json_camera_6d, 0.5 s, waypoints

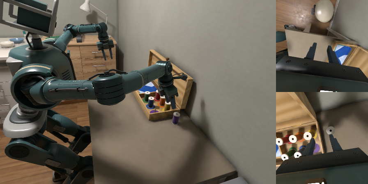R 166 57 809, 27 77 58, 32 49 -81, 49. L -216 -248 1162, 12 83 55, 95 -26 19, 36. Base. Camera 1354, 5 -86 -51
{"right": {"position": [0.166, 0.057, 0.809], "rotation": [0.908, -0.405, 0.111, 0.319, 0.493, -0.809], "gripper": 0.049}, "left": {"position": [-0.216, -0.248, 1.162], "rotation": [-0.303, -0.495, 0.814, 0.946, -0.261, 0.193], "gripper": 0.036}, "base": [0.000, 0.000, 0.000]}

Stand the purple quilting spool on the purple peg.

{"right": {"position": [0.194, 0.091, 0.799], "rotation": [0.908, -0.405, 0.109, 0.316, 0.489, -0.813], "gripper": 0.049}, "left": {"position": [-0.216, -0.248, 1.162], "rotation": [-0.303, -0.492, 0.816, 0.944, -0.270, 0.188], "gripper": 0.036}, "base": [0.000, 0.001, 0.000]}
